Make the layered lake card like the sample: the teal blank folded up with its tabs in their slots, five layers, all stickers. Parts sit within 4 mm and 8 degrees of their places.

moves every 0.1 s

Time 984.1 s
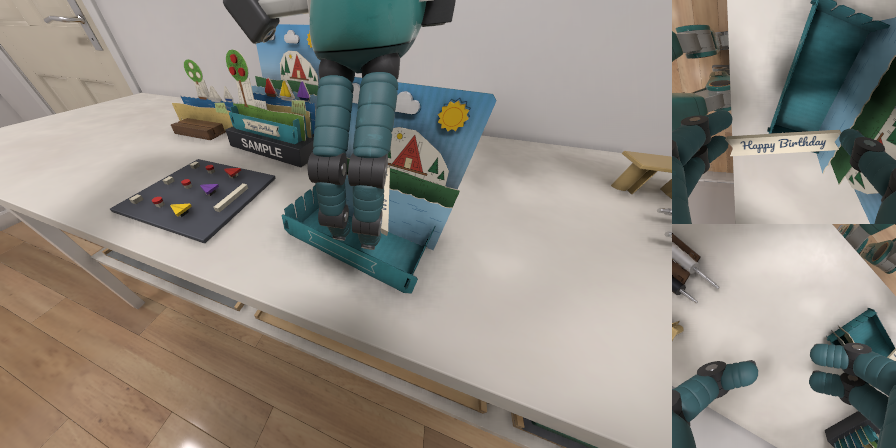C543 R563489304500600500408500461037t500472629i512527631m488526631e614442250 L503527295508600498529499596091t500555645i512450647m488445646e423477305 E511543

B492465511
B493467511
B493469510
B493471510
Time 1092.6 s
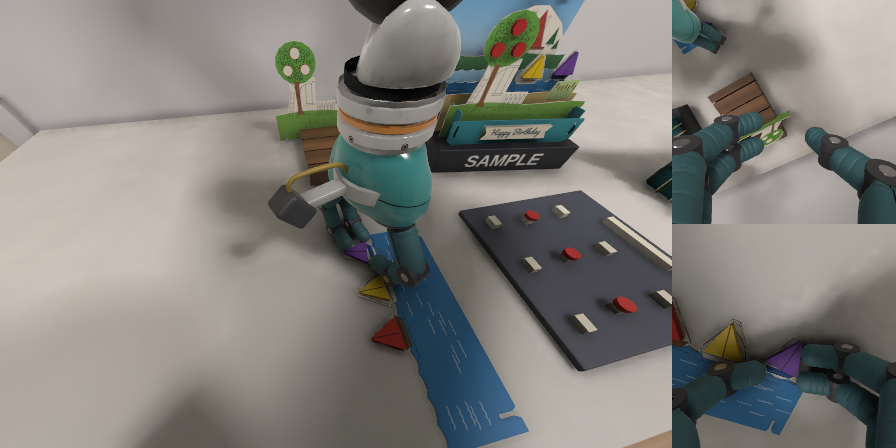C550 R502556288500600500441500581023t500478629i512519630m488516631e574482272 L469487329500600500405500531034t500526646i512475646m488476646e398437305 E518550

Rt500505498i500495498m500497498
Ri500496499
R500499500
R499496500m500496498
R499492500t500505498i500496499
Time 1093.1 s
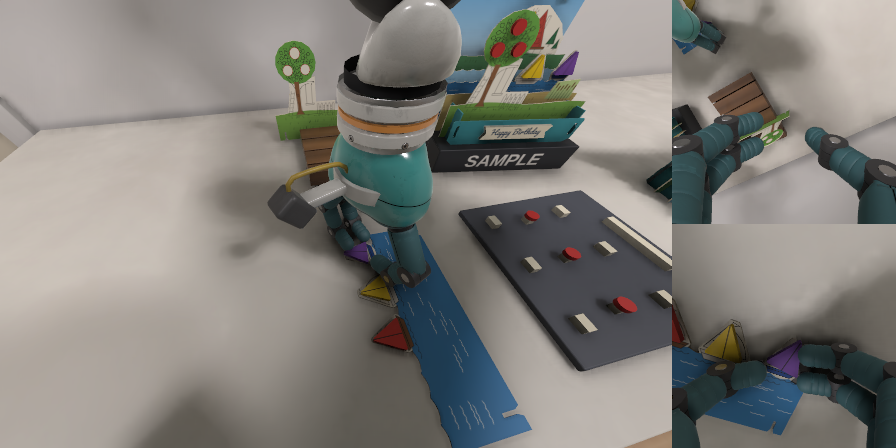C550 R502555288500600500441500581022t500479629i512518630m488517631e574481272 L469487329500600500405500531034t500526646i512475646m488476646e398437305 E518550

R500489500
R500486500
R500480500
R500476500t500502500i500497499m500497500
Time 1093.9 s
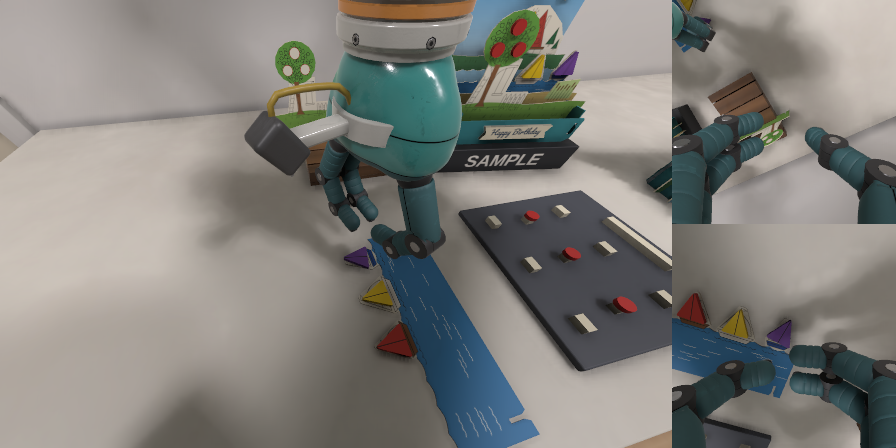C550 R502544288500600500441500581008t500486629i512511630m488511631e575476273 L469487329500600500405500531034t500526646i512475646m488476646e398437305 E518550

Rt500504500i500495500m500495500
Rt500504500i500495500m500495500
R500501500t500504500i500495500
R500510500t500504500
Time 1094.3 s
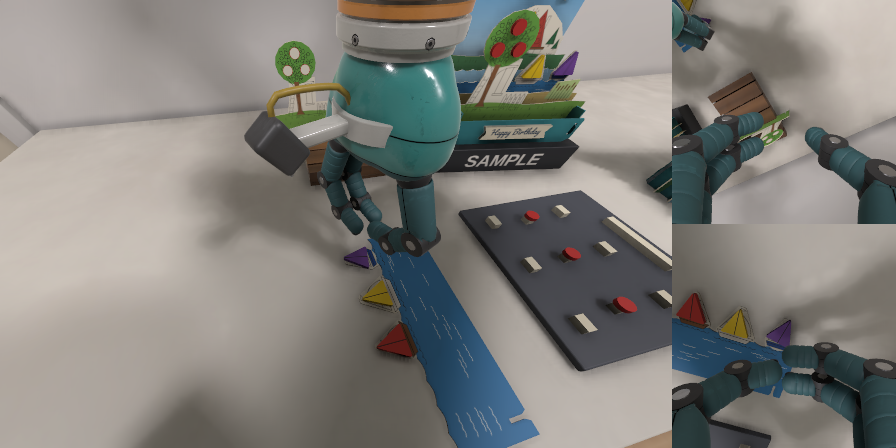C550 R502545288500600500441500581000t500490629i512506630m488505631e575476273 L469487329500600500405500531034t500526646i512475646m488476646e398437305 E518550

R501521500t500504500
R501525499t500500499m500499500
R500521500t500501499i500498499m500498499
R500513500t500498499i500502499m500501499
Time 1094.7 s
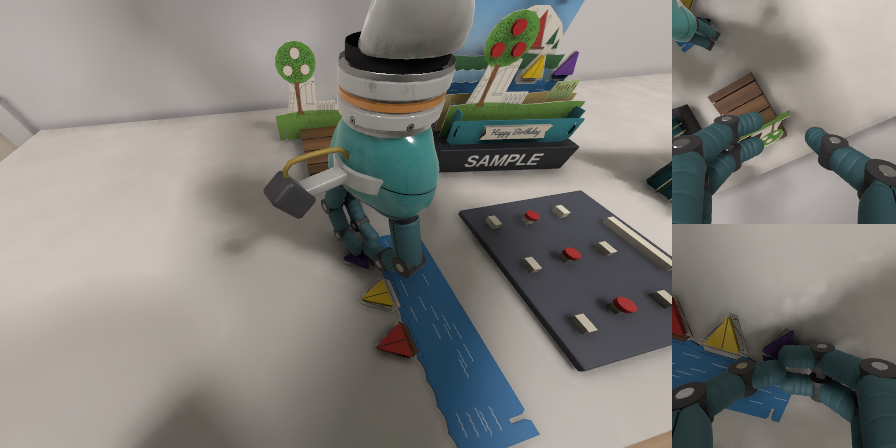C550 R502554287500600500441500581000t500493629i512504630m488504631e574481272 L469487329500600500405500531034t500526646i512475646m488476646e398437305 E518550

Rt500490502i500511500m500511500
Rt500484502i500518501m500518500
Rt500484502i500518502m500517501
Rt500486501i500514501
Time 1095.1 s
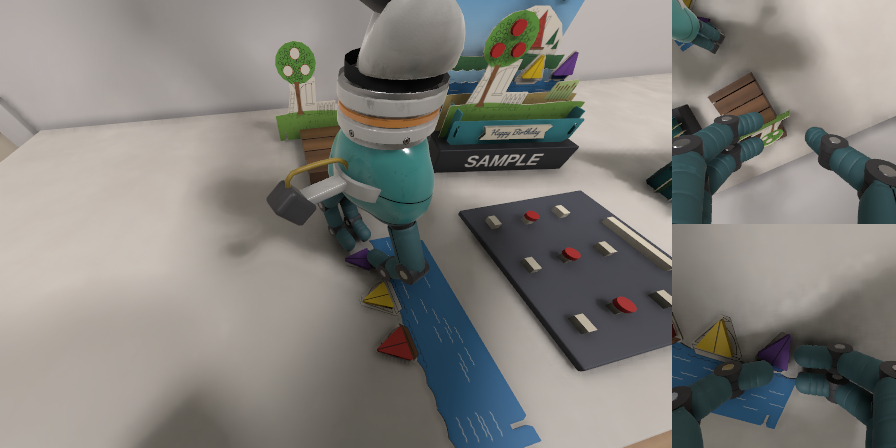C550 R502555288500600500441500581020t500481628i512518630m488518630e574482271 L469487329500600500405500531034t500526646i512475646m488476646e398437305 E518550

Rt500489501i500506500
Rt500491502i500502500
Rt500499501i500499500
Rt500503500
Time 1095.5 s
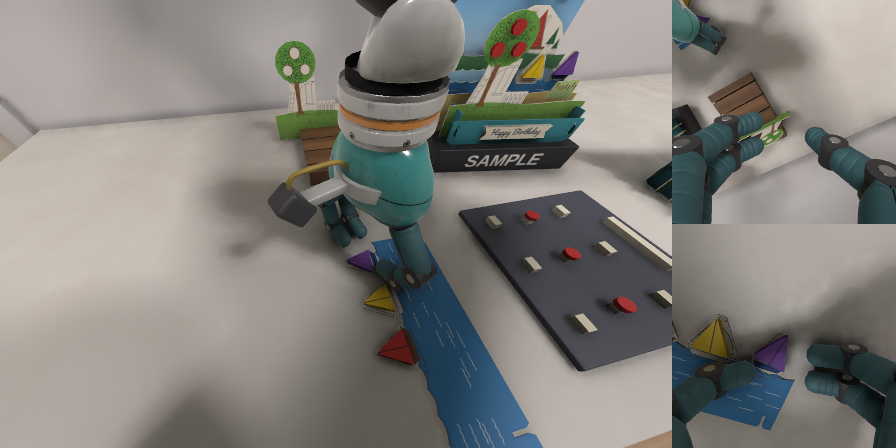C550 R502555287500600500441500581036t500471630i512524630m488523631e574482271 L469487329500600500405500531034t500526646i512475646m488476646e398437305 E518550

R500500500t500505499
Rt500503500
hold
R500493500
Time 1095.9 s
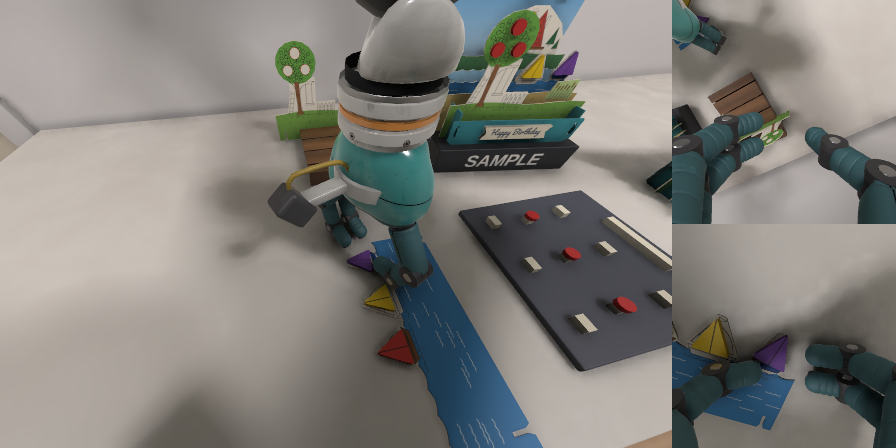C550 R502555288500600500441500581031t500475630i512523630m488523631e574482271 L469487329500600500405500531034t500526646i512475646m488476646e398437305 E518550

R500485500
R500476500
R500470500
R500478500
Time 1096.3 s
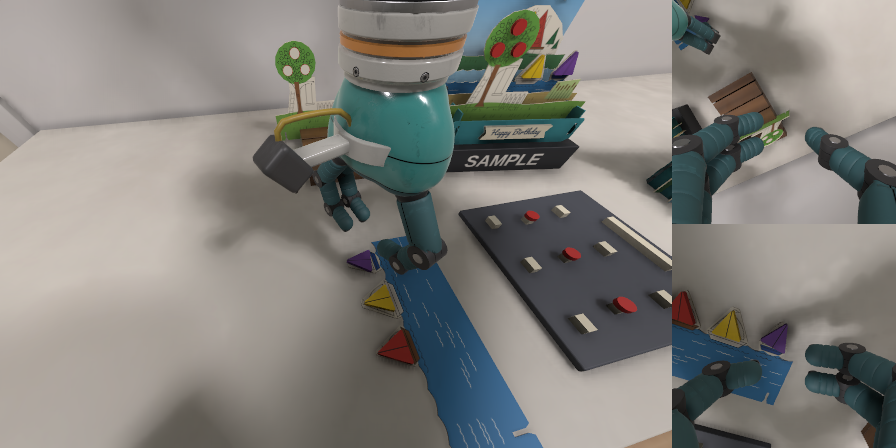C550 R502545288500600500441500581031t500475630i512523630m488523631e575477272 L469487329500600500405500531034t500526646i512475646m488476646e398437305 E518550

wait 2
R500500500
Lm500499500
Lt500505502i500495502m500495502
Lt500519504i500481504m500480504
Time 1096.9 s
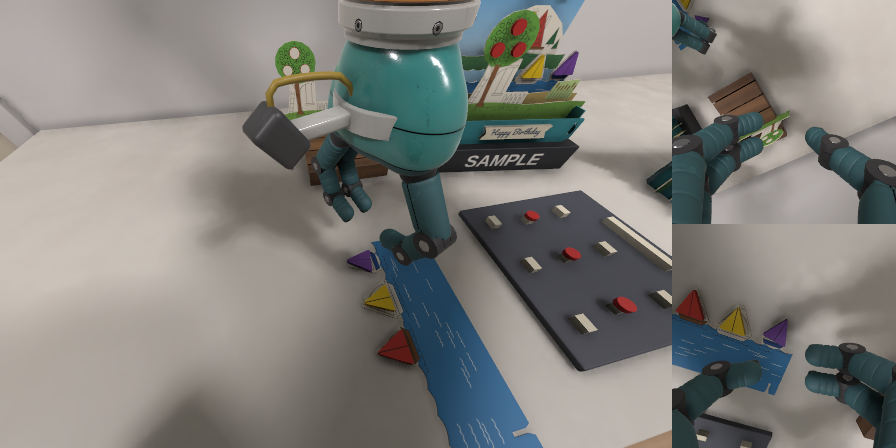C550 R502543287500600500441500581031t500475630i512523630m488523631e575476273 L469487329500600500405500531036t500527646i512474647m488474647e398437305 E518550

Lt500532503i500464503m500469503
Lt500542498i500460499m500459499
Li500470496
Li500483496m500481496
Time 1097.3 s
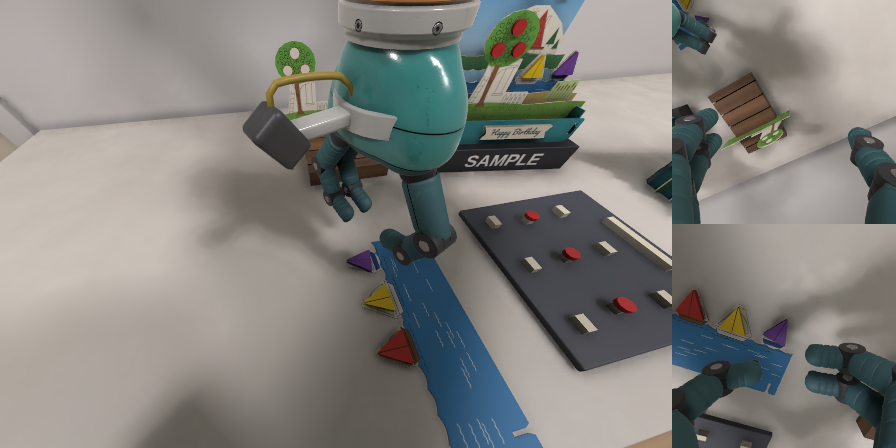C550 R502543287500600500441500581031t500475630i512523630m488523631e575476273 L469487329500600500405500531118t500569648i512434649m488434649e398437305 E518550

Lt500507498
hold
Lt500501499
B493499500
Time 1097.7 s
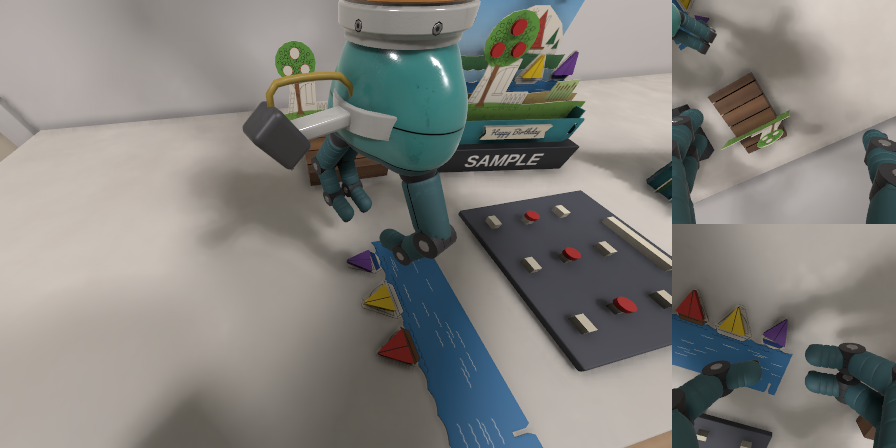C550 R502543287500600500441500581031t500475630i512523630m488523631e575476273 L469487329500600500405500531126t500575646i512427647m488427647e398437305 E518550

B480496501
B465493502
B453490503
B447489503
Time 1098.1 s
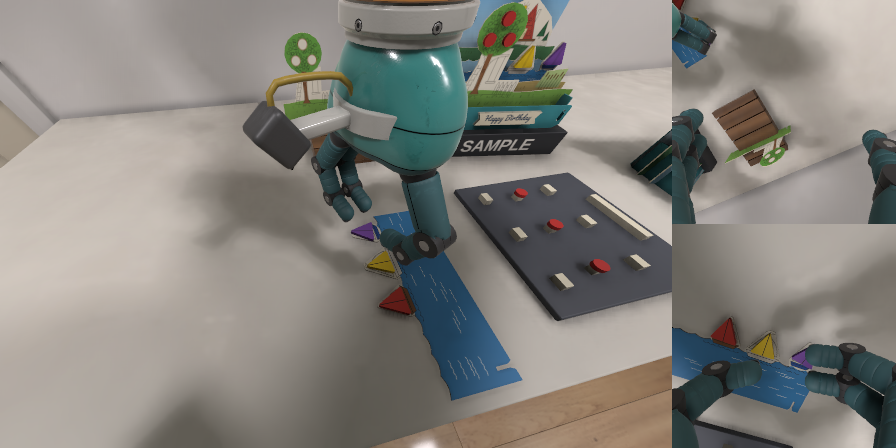C550 R502543287500600500441500581031t500475630i512523630m488523631e575476272 L469487329500600499405500531126t500575645i512427647m488427647e398437305 E518550

B448489503
B454490502
B465492502
B480496501
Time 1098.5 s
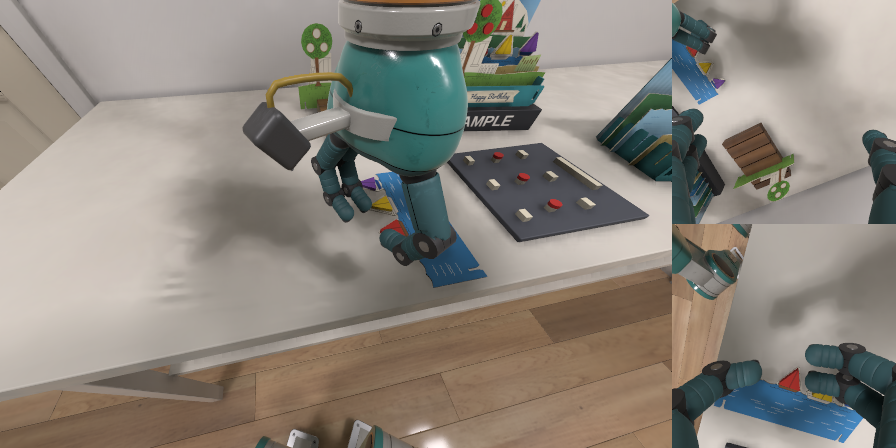C550 R502543287500600500441500581031t500475630i512523630m488523631e575476273 L469487329500600500405500531126t500575645i512427647m488426647e398437306 E518550

hold
hold
hold
hold
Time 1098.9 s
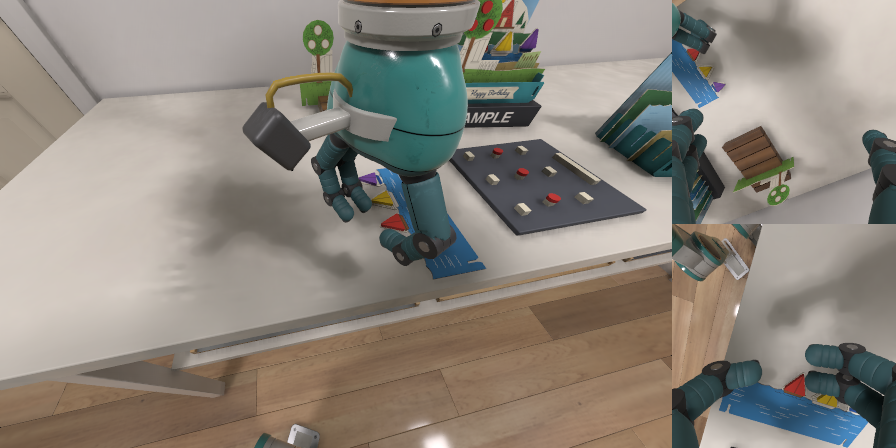C550 R502543287500600500441500581031t500475630i512523630m488523631e575476272 L469487329500600499405500531126t500575645i512427647m488426647e398437304 E518550

hold
hold
hold
hold
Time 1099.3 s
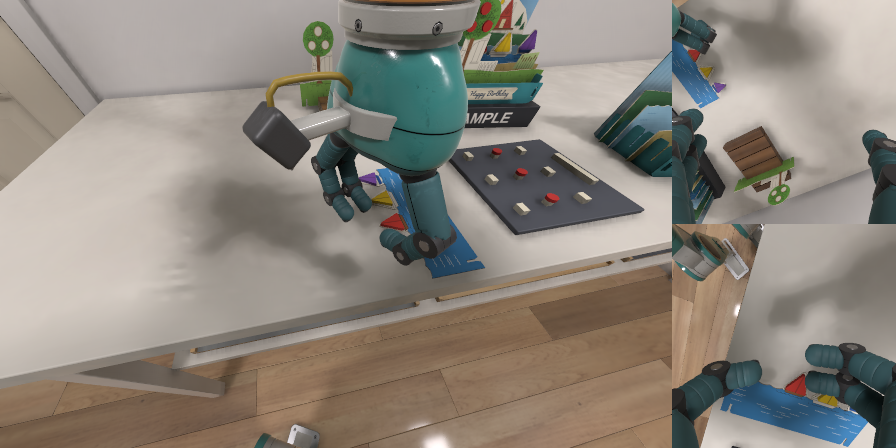C550 R502543287500600500441500581031t500475630i512523630m488523631e575476273 L469487329500600500405500531126t500575645i512427647m488426647e398437305 E518550

hold
hold
R508501502500489500500t500505500i500495500m500495500 L506510498500489500500t500492500i500507500m500507500
R517502504500477500500 L513520498500478500500t500487500i500512500m500512500
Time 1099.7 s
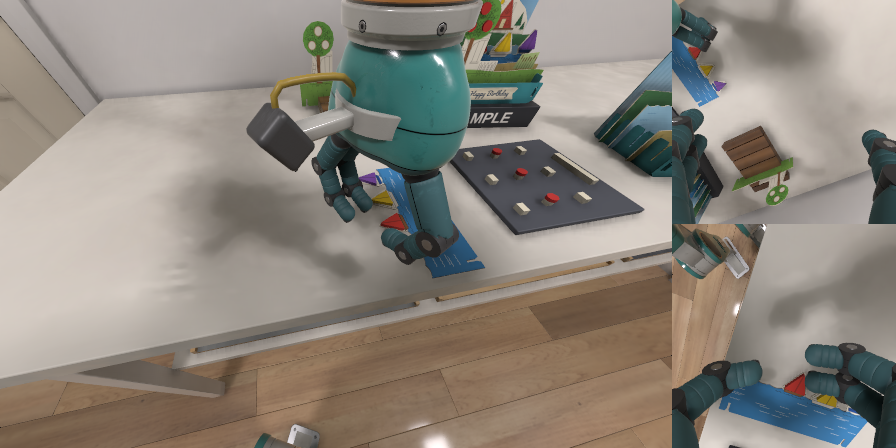C550 R503543288500600500436500577029t500476630i512522630m488522631e576475272 L470489329500600500403500525126t500573646i512428647m488428647e399438305 E518550

R522503505499470500500m500495500 L518526497500471500500t500488500i500511500m500511500
R523503506499467500500t500503499i500496500m500496499 L520527496500468500500t500491500i500510499m500510499
R524503506499466500500t500503500m500497500 L520528495500467500500t500494500i500510500m500510500
R524503506500466501500t500500499i500500501m500499500 L519529496500467500500t500495500i500511500m500511500e516508508
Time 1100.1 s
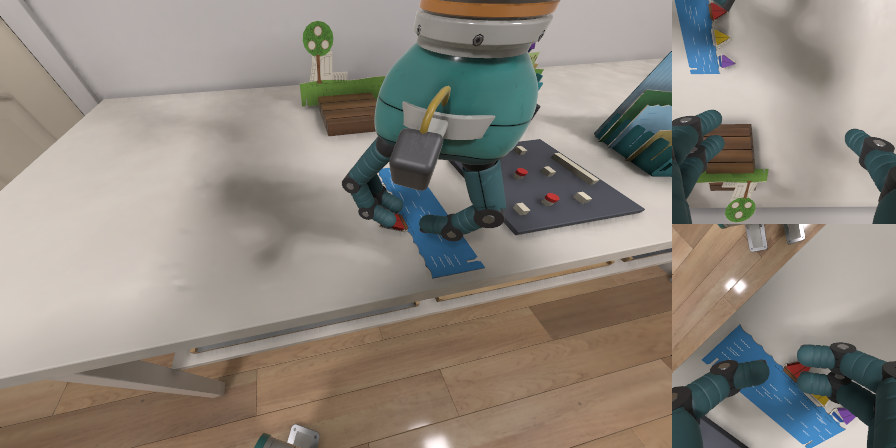C550 R513545290500600500408500538019t500481629i512517630m488517631e584473269 L478500328499600500402499479099t500559646i512443647m488443647e405442309 E518550

R524503506500466501500t500500499i500499499m500498499 L519529496500467499500t500494500i500512500m500511500e516508507
R523504505500467500500t500501500i500499500m500499500 L520528496500467499500t500493500i500511498m500511498
R520503505500472500500t500501499i500498499m500498499 L519528496500467500500t500492500i500511493m500511493
R516502504499477500500t500503499i500497499m500497499 L519529496499467500500t500492500i500512487m500512488
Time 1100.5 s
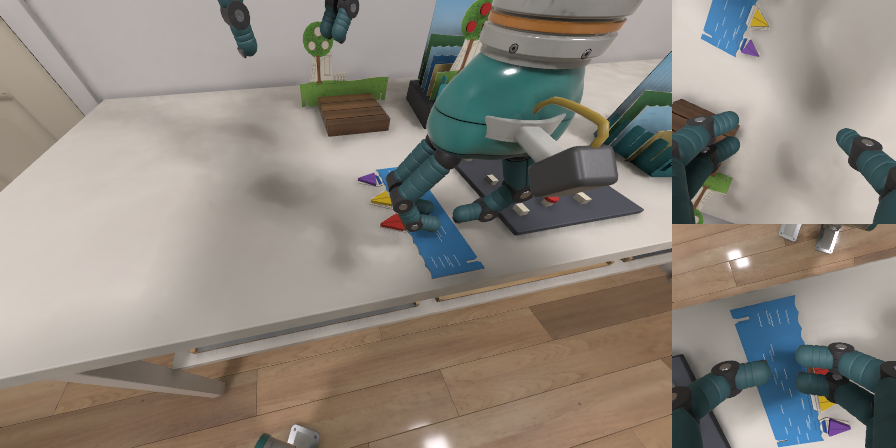C550 R523546293500600500400500492017t500482629i512516630m488515630e591470265 L487513326499600500424499435077t500551646i512458644m488458645e413447313 E518550

R509501503499486500500t500501500i500500501m500501500 L519528496500467500500t500492497i500512486m500512486
Ri500501501 L519528496500467500500t500491493i500511490m500511490
Rt500500501m500502501 L519528496500467499500t500491490i500510495m500510495e520513505
Re499497502 L519529496500467500500t500488487i500502499m500502499e520513504
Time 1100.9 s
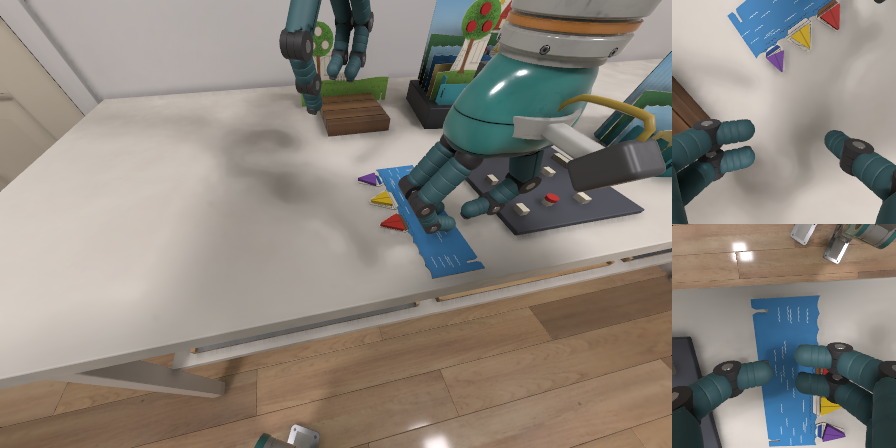C550 R526547294500600500402500479016t500483629i512516631m488516630e593470264 L495526324500600500464500407051t500540640i512472631m488472631e421453315 E518550

L520529496500467500500t500489490i500504500m500504500e521515503
L520528496500467500500t500492494m500503500
L519527496500467500500t500494498
R500501499 L518528496500468500500t500495500
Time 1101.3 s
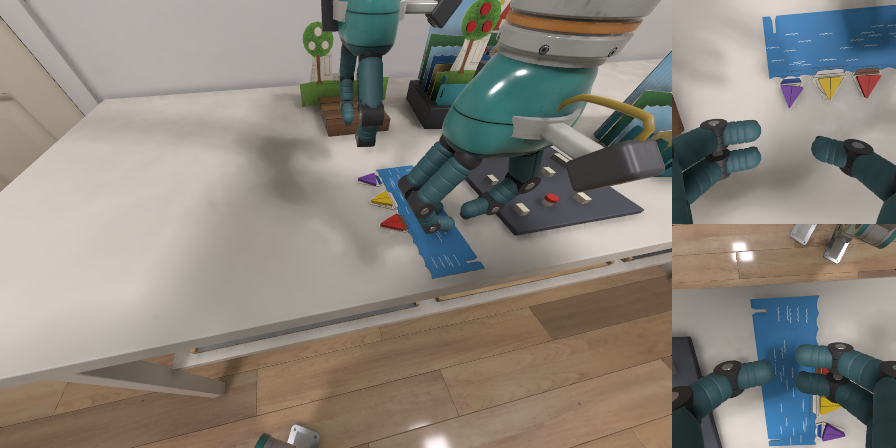C550 R525547293500600500402500480016t500483629i512516631m488516631e592469265 L504539322500600500513500401035t500528629i512476631m488476631e431460316 E518550

L516524497500472500500t500505503i500502499m500502499
L513519497500478500500t500498500i500501500m500501500
L507510499500488499500
L502503499500496499500
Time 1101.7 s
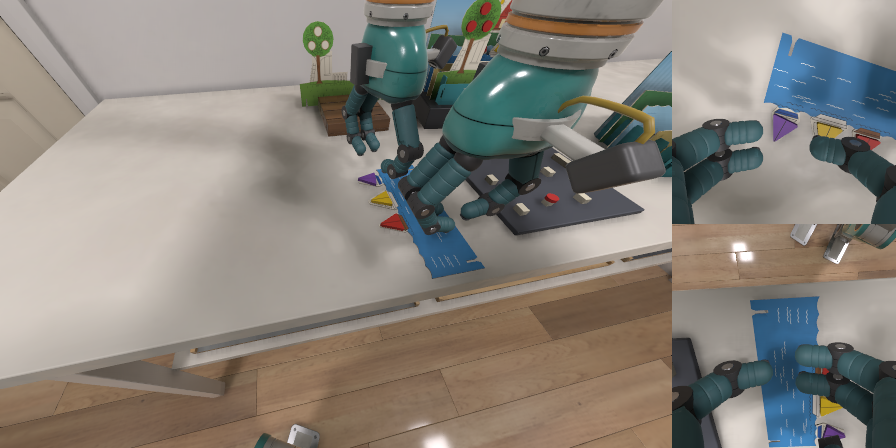C550 R525547293500600500402500480016t500483629i512516631m488516631e592469265 L509547321500600499544500410033t500527630i512477630m488477631e437466316 E518550

Lm500499500
hold
hold
R499512497501501499500 L498511499501501500500
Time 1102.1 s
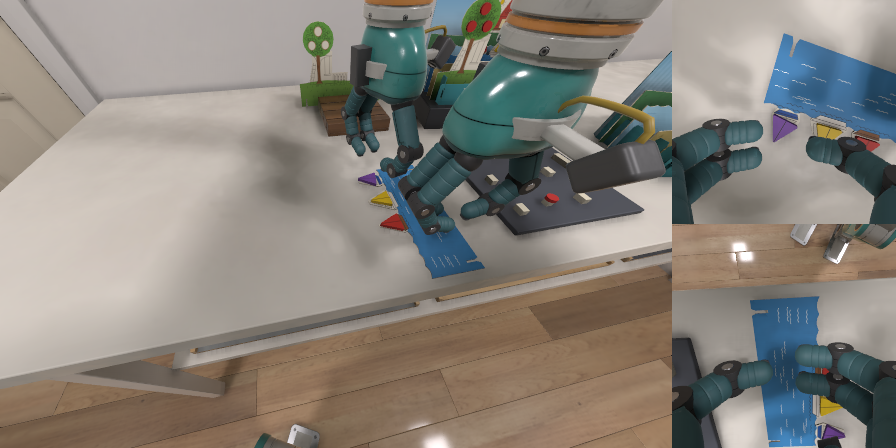C550 R525547293500600500402500480016t500483629i512516631m488516631e592469265 L509547321500600500545500410031t500525629i512477630m488476631e437466316 E518550

R497523494 L497522497
R498524495500501500500 L498523497e504510499
R500518499 L500517500
R500510500 L501509500
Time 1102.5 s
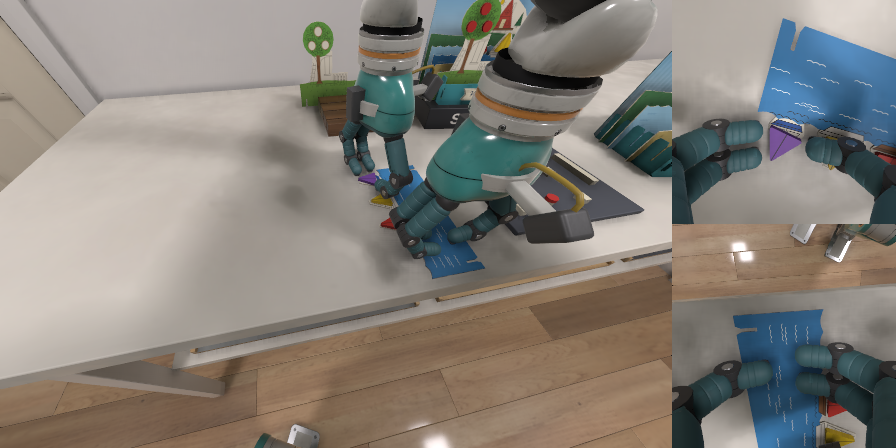C550 R525556292500600500402500481015t500483629i512516630m488515630e591475264 L509555320501600501544500410030t500524628i512477630m488476631e438470316 E518550

hold
L499504500500500501500
hold
Rt500500501 Lt500502502
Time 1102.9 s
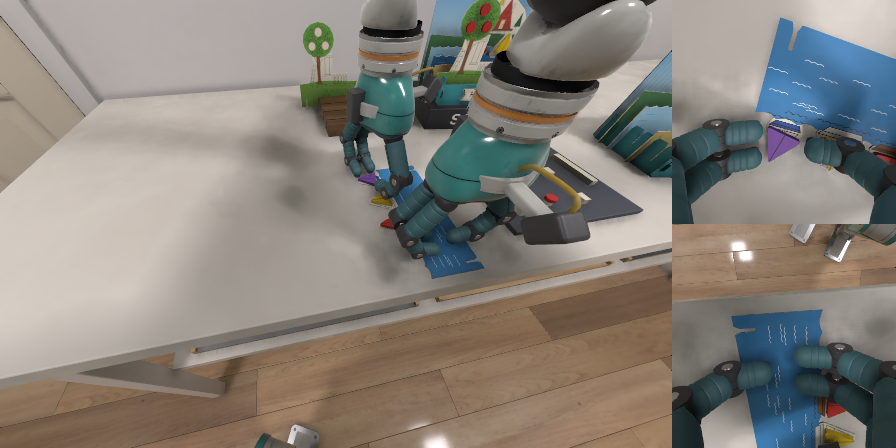C550 R525556292500600501402500481015t500483629i512515630m488515630e591475264 L509556320500600500544500410030t500523628i512477630m488476631e438471316 E518550

R501504500 L499501501498500499500t500502503
Rm500501502 L500499501496500498500t500498502i500504500m500504500
Ri500501502 L500499501497500499500t500496501i500505500m500505500
Rm500502502 Li500505500m500505500
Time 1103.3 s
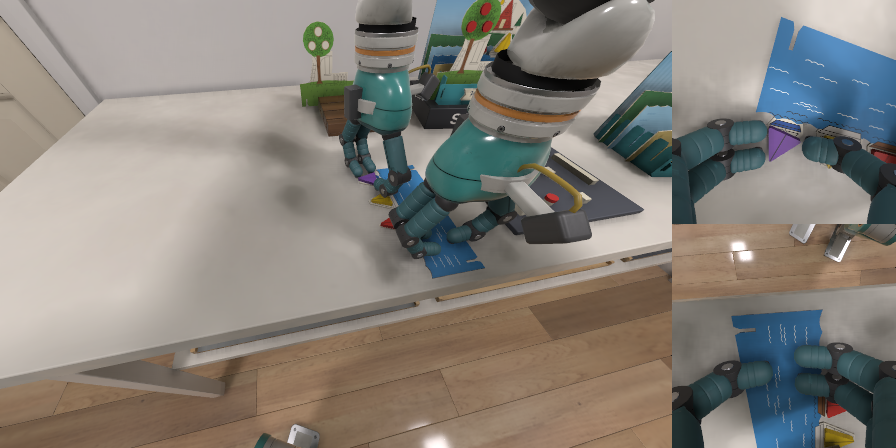C550 R525556292500600501402500481015t500483629i512515630m488515630e591475264 L509555320502600495544495410024t500521629i512480630m488480631e436471316 E518550

Lt500496500m500504500
Ri500502502m500502502 L501499500t500501500i500501500m500501500
Lt500499499i500502499m500502499
Lt500495497i500506498m500506498
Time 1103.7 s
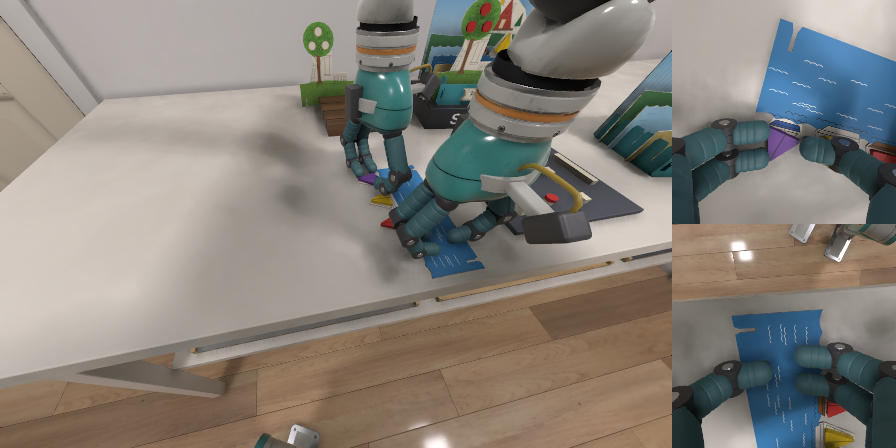C550 R525556292500600501402500481015t500483629i512515630m488515630e591475264 L509555320502600496544495410020t500520629i512482630m488482630e437471316 E518550

Rt500499501 Lt500496498i500504498m500504498
Lt500498499i500503499m500502499
Rt500499502m500503503 L500500500
Ri500502503 L500500500500499500500t500497499i500504499m500503499
L500500500500497500500t500496498
L501501500500494500500
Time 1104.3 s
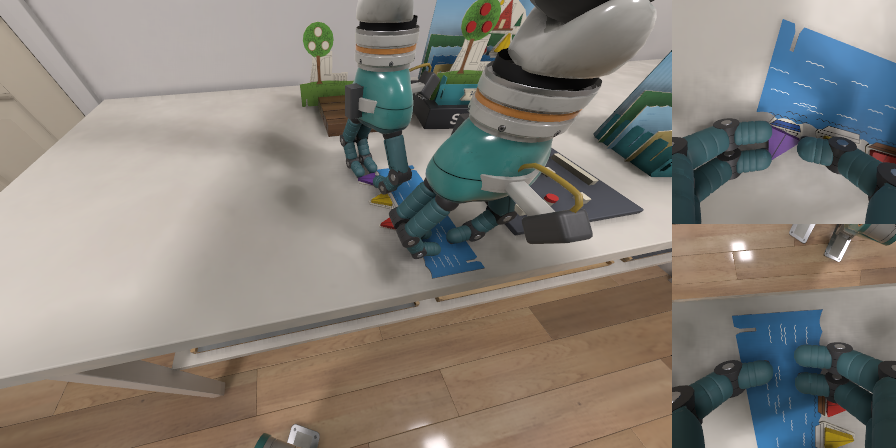C550 R525556292500600501402500481015t500483630i512515631m488515631e591475264 L509555320502600496546495411018t500518629i512483630m488483630e436471316 E518550

Ri500503502 L501501500500492500500t500497499
Rt500499501 L501501500500492500500t500498499i500503499m500502500
L501501500500492500500i500502500
Rm500504502 L501501499499492500500t500499499i500501500
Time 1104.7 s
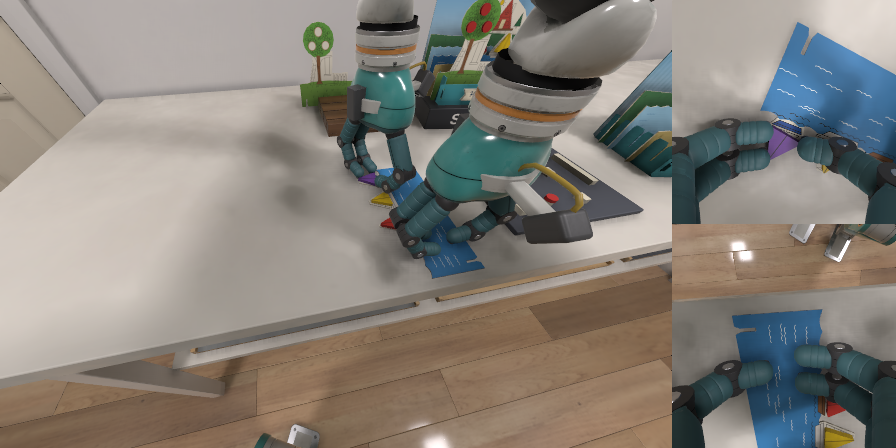C550 R525556292500600501402500481015t500483630i512515631m488515631e591475264 L509555321503600497556496417018t500518629i512484630m488482630e436472316 E518550

L501501499499493500500
L502501499500493500500m500503500
L502501499500495500500t500499500
Rt500498501i500503502 Lt500500501m500503499
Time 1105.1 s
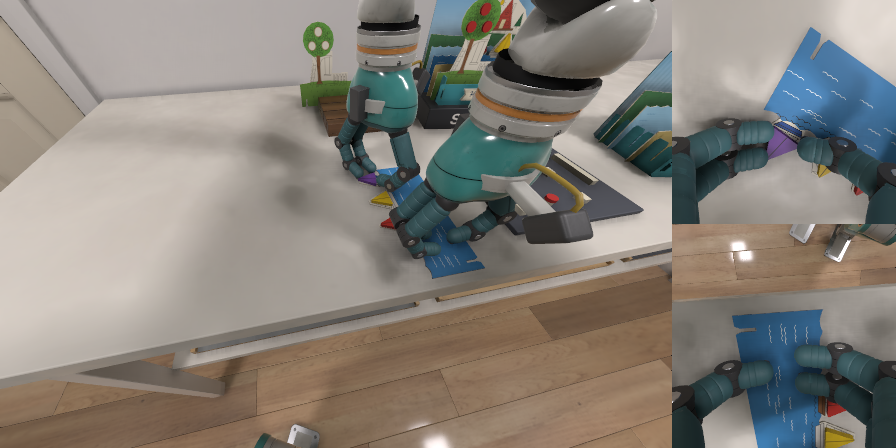C550 R525556292500600501402500481015t500483630i512516630m488516630e591475264 L509555321503600497563496423019t500518629i512485630m488481631e436472315 E518550

hold
hold
Li500498500m500503499
Ri500504503m500504503
Rm500504503 Lm500504499
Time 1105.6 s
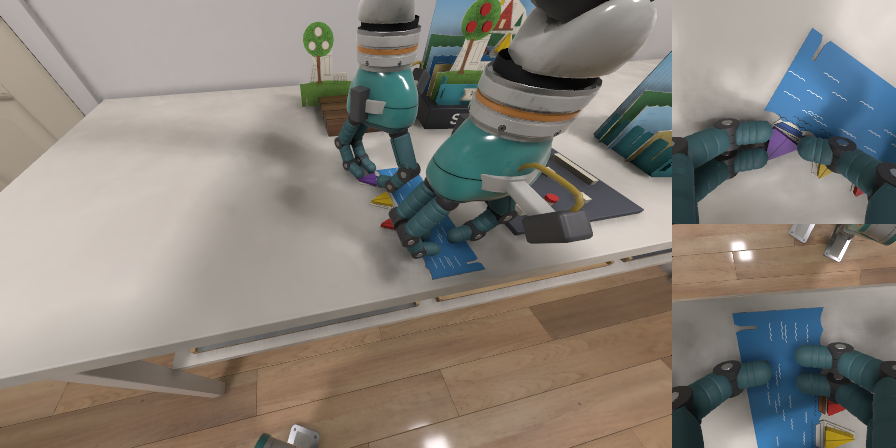C550 R525556292500600501402500481017t500482630i512516631m488516630e591475264 L510555321503600497563495423020t500519630i512483630m488481631e436472315 E518550

hold
Lm500504499
Lm500504499
Lm500505498
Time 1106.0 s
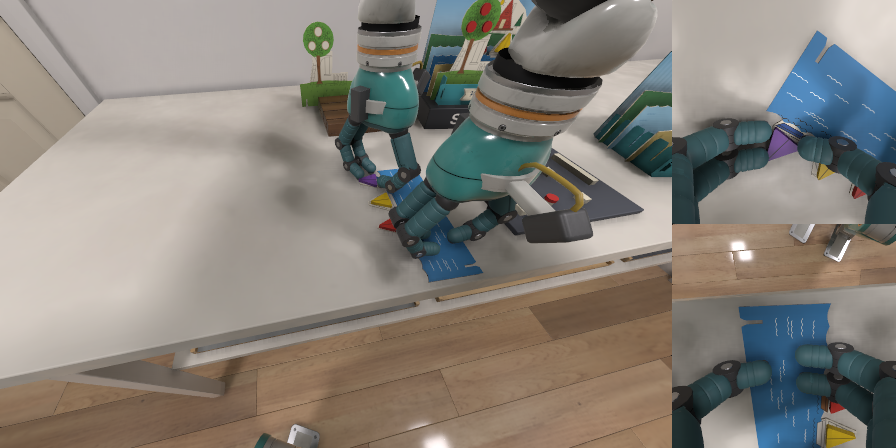C550 R525556292500600501402500481017t500482630i512516631m488516631e591475264 L510555320503600497563495423020t500519630i512483630m488481631e437472315 E518550

hold
Rt500500501
Lm500504499
Ri500503502 Lm500504499
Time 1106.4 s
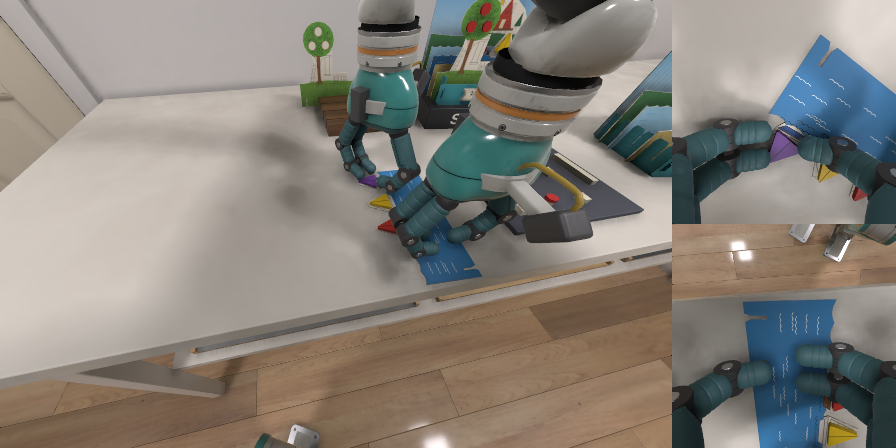C550 R525556292500600501402500481016t500483630i512516631m488517631e591475264 L510555320503600496563495423019t500519630i512483630m488483631e437472315 E518550

Lm500504499
Rm500503502 L500500500
hold
Rt500499500m500502502
Ri500502502 Lt500504500i500496500m500498499
Lm500497499
Li500496500m500497499
